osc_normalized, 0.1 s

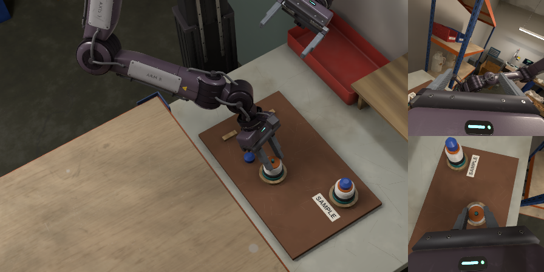R 436 -32 81, 46 21 -86, 46 -89 4, 36. L 316 58 379, 48 -88 -7, -82 -47 31, 110. Base. Camera 1231 -412 1429, -57 15 -81, 38 92 -10

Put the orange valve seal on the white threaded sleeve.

[0.000, 0.000, 0.000, 0.000, 0.000, 0.000, -0.08, 0.000, 0.000, 0.000, 0.000, 0.000, 0.000, -1.00, 0.000, 0.000, 0.000]
